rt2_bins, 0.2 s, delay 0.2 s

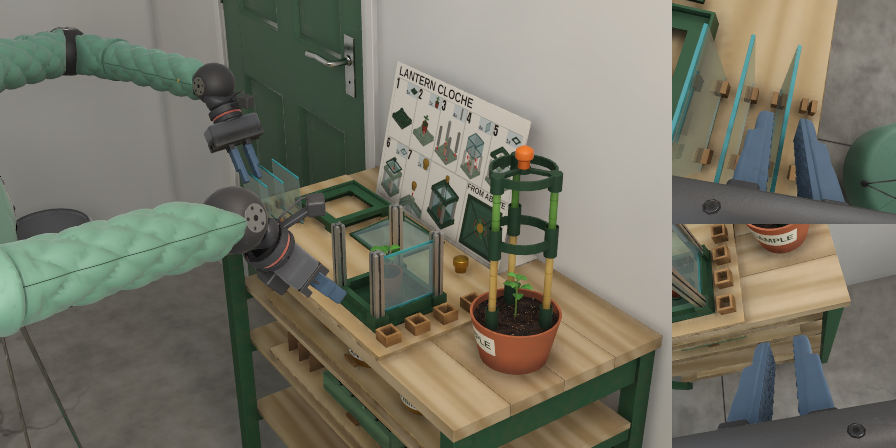R 600 -516 235, 66 14 -74, 21 -98 0, 16. L 644 152 117, 17 -60 -79, -97 -22 -4, 18. Base. Camera 252 -1645 970, 27 84 -47, 95 -32 -4

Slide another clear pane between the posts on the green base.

0 128 128 128 128 128 128 218 128 128 128 129 127 128 214 128 128 128
